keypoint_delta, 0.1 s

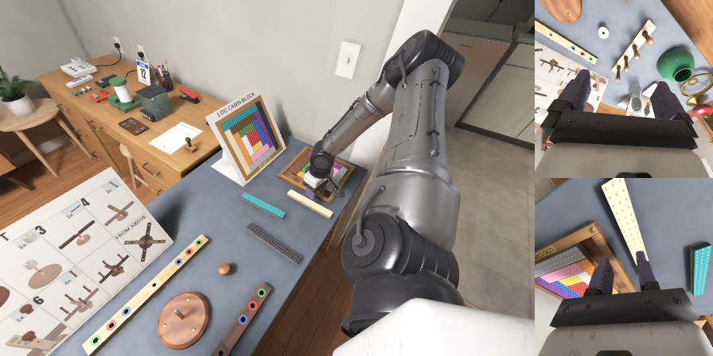R 172 650 538, 0 100 0, -76 0 -65, 37. L -321 376 -59, 0 100 0, -19 0 -98, 94. Base. Head -79 47. Camera 711, 0 73 68, 100 0 0

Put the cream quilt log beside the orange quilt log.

R486508487492500507508500493 L500500500 B500500500
